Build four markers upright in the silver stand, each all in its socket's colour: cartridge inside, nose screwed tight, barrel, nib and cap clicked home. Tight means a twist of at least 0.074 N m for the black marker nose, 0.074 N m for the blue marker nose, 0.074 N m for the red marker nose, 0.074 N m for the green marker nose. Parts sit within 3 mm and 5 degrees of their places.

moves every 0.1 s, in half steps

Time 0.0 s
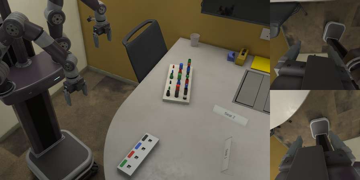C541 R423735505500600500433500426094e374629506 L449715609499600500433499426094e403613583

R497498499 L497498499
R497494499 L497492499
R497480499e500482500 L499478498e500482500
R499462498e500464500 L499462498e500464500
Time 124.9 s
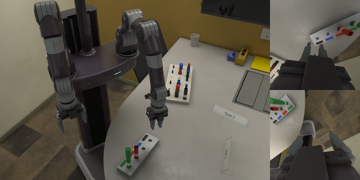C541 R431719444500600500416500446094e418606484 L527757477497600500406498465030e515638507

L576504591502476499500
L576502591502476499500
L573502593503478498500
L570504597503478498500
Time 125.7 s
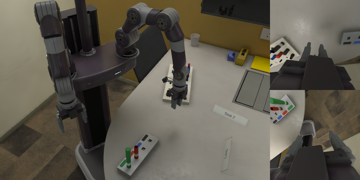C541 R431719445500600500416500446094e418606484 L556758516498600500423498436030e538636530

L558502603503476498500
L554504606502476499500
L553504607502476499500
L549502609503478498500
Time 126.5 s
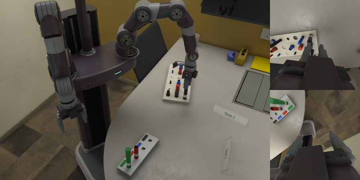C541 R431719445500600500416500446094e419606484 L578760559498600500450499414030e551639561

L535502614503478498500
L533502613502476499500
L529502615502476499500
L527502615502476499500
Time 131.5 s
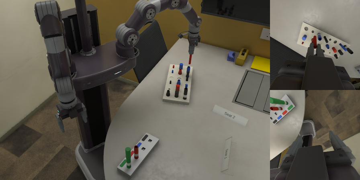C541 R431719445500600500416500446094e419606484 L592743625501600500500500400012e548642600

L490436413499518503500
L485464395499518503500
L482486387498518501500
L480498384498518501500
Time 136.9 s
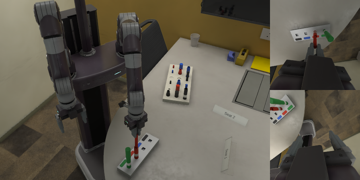C541 R431719444500600500416500446094e418606484 L499743451499600500418499442012e495637499

L499510503
L501508504
hold
hold
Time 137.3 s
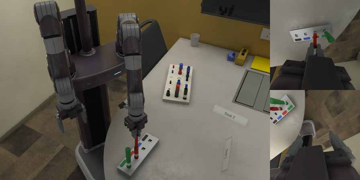C541 R431719444500600500416500446094e419606484 L499745451499600500418499442012e495638499

hold
L499508503
L499520503
L501536504
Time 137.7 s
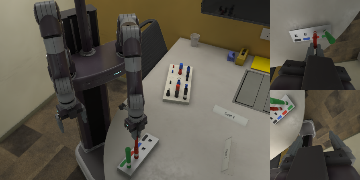C541 R431719444500600500416500446094e419606484 L499748451499600500418499442012e495640498

L502546503
L501554504
L501554504
L501548504
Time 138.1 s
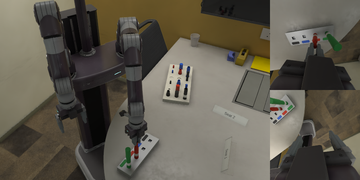C541 R431719444500600500416500446094e418606484 L499760451499600500418499442012e496647495

L501538504
L501528504
L501518504
hold
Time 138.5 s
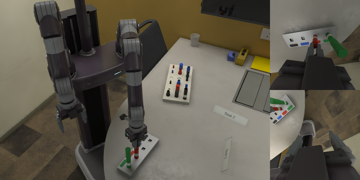C541 R431719444500600500416500446094e418606484 L499765451499600500418499442012e496652493

hold
L502502503502500499518
hold
hold
hold
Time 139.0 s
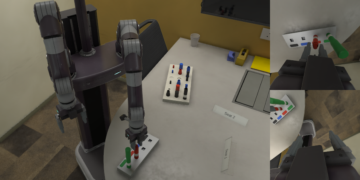C541 R431719444500600500416500446094e419606484 L500766452499600501418500442030e496653493

L499494503500500500507
L499486503500498500500
L503478505500494500500
L518468517500490500500
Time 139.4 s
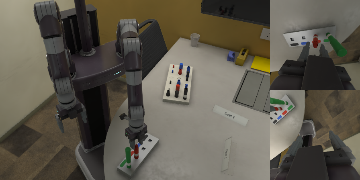C541 R431719444500600500416500446094e418606484 L500763452499600501419500441037e496651494

L537462530500486500500
L561470551500484500500
L578486566500484500500
L585498576500484500500
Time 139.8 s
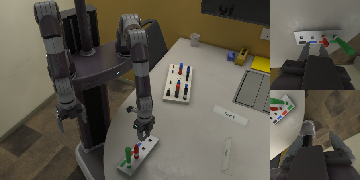C541 R431719444500600500416500446094e418606484 L511758461499600500426499432037e503643499

L586502577500486500500
L584504581502486499500
L580504583502484499500
L577504586501484497500
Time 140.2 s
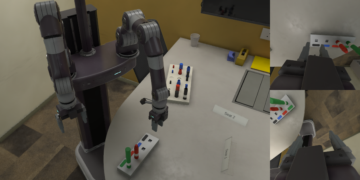C541 R431719444500600500416500446094e418606484 L529759477498600500434499425037e516640507

L576506588501484497500
L573506591502486499500
L570506593502486499500
L568504594502484499500
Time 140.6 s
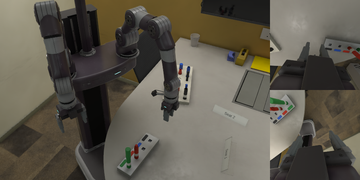C541 R431719445500600500416500446094e418606484 L544760495499600500443499418037e528638517

L565504596502484499500
L561506598501486497500
L556506602501486497500
L555504603502484499500
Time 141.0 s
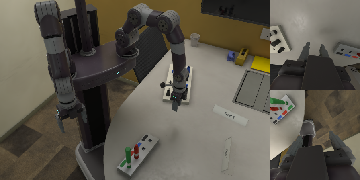C541 R431719445500600500416500446094e418606484 L557761516499600499452499412037e539638529

L552504605503484498500
L548506607503484498500
L544506608502486499500
L539504609502486499500
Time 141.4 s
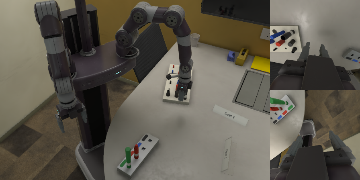C541 R431719445500600500416500446094e419606484 L567763537499600500462499407037e547639545

L536504611502484499500
L532506611502484499500
L528506614502484499500
L524504614503486498500
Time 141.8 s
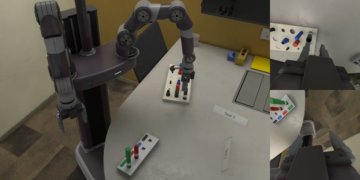C541 R431719445500600500416500446094e419606484 L574764560499600499473499404037e551641562

L522504615503486498500
L518504616502484499500
L513504616502484499500
L511504616502484499500
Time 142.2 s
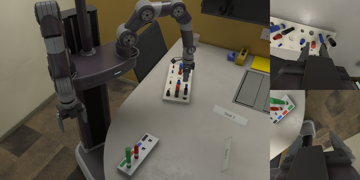C541 R431719445500600500416500446094e419606484 L578765584500600499484499401037e552644578

L506506616502486499500
L503504616502486499500
L499504616502484499500
L498508615503484501500
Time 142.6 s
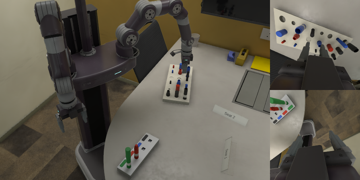C541 R431719445500600500416500446094e419606484 L579766608500600499495499400037e550648594

L495518607503484501500
L494530588502486499500
L494538567502486499500
L496536537503488501500
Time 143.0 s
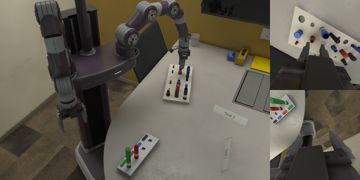C541 R431719445500600500416500446094e419606484 L579772626500600499505499400037e548656605

L498526516504490499500
L499514503
hold
hold
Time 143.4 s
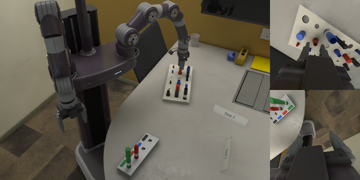C541 R431719445500600500416500446094e419606484 L579776628500600500510500400037e548660607

hold
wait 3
L498498497
hold
hold
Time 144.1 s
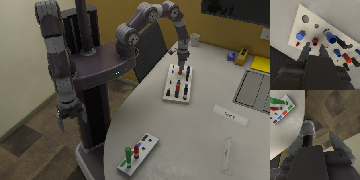C541 R431719445500600500416500446094e419606484 L578776628500600501510501400037e548660606

hold
L496506498497500499500
L496518498
L498530497
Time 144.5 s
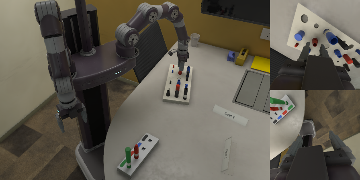C541 R431719445500600500416500446094e419606484 L578779628500600499510499400037e548662607

L499538498
L499532498500500500500
L497522499
hold
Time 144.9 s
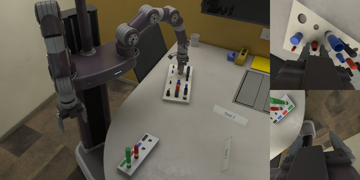C541 R431719445500600500416500446094e419606484 L578785627500600499510499400037e549668607

hold
hold
hold
L500498500500500500463
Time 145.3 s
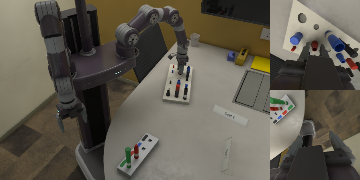C541 R431719445500600500416500446094e419606484 L578785627500600499510499400034e549668607

hold
hold
L499498498
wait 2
L497488499500496500500
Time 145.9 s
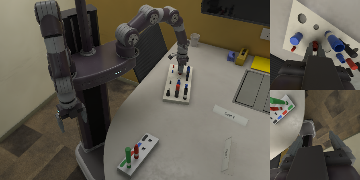C541 R431719445500600500416500446094e419606484 L578785627500600499510499400018e549668607

L499476498500492500500
L499454496500488500500
L499436488500484500500
L500422468500484500500
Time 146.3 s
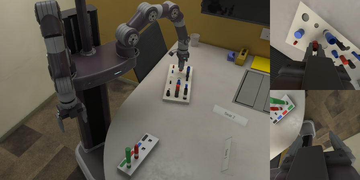C541 R431719445500600500416500446094e419606484 L578775626500600500520500402018e548660606

L502418446498484501500
L504436420498482501500
L503460401498482501500
L501478391498482501500
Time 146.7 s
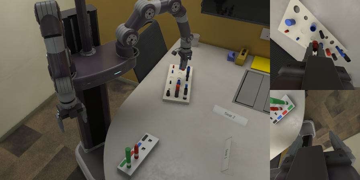C541 R431719445500600500416500446094e419606484 L579763609500600500532500405018e549646595

L499488387498482501500
L496492387498482501500
L492494387497484499500
L489492387497484499500
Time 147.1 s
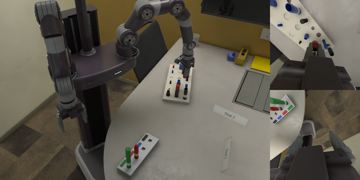C541 R432719445499600500416500446094e419606484 L578762585500600500544500410018e551641581

L485492385497482499500
L482492387498482501500
L478492389498482501500
L476492389497482499500
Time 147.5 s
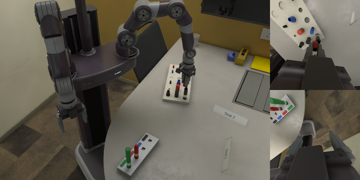C541 R431719445499600500416500446094e419606484 L575760562500600500555501417018e550638565

L471492389497484499500
L467492390498484501500
L465490391498482501500
L462490393497482499500
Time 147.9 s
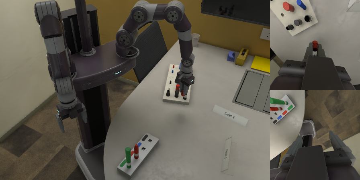C541 R431719445499600500416500446094e419606484 L568759540500600501565500424018e547636548

L456492395497482499500
L451492395498482501500
L451492398498482501500
L448492398498484501500
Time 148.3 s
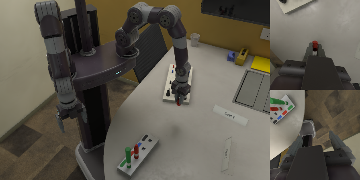C541 R431719445500600500416500446094e419606484 L558757518500600501575500433018e539635533

L445492400498484501500
L440492403498482501500
L436492405498482501500
L435492407498482501500
